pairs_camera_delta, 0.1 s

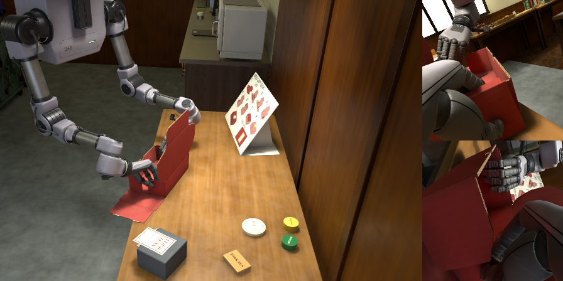R -227 168 1584, 57 73 37, 34 -63 70, 0, tips 15 37 124, 20 48 125, 5 51 124, -11 54 121, -28 49 109. L -212 64 1808, -41 87 26, 29 -15 95, 6, tips 16 -43 122, 22 -62 124, 5 -66 123, -13 -68 121, -35 -81 109. Base. Camera 1763, 5 -87 -49

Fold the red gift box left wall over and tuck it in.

R: position x=-2 y=+1 z=+2 rotation rx=+0.2 ry=-0.1 rz=+0.1 thumb thumb_x=+7 thumb_y=+28 thumb_z=-12 index index_x=-2 index_y=-22 index_z=-11 middle middle_x=+0 middle_y=-6 middle_z=-4 ring ring_x=+0 ring_y=-3 ring_z=-1 little little_x=+0 little_y=+0 little_z=+0 | L: position x=+2 y=+0 z=-2 rotation rx=-1.2 ry=-2.1 rz=-0.4 grip=-6 thumb thumb_x=-1 thumb_y=-10 thumb_z=-4 index index_x=+0 index_y=+1 index_z=-1 middle middle_x=+0 middle_y=-4 middle_z=+2 ring ring_x=+0 ring_y=+0 ring_z=+1 little little_x=+1 little_y=+4 little_z=+1 | base forward=+0 left=+0 turn_left=+0.0
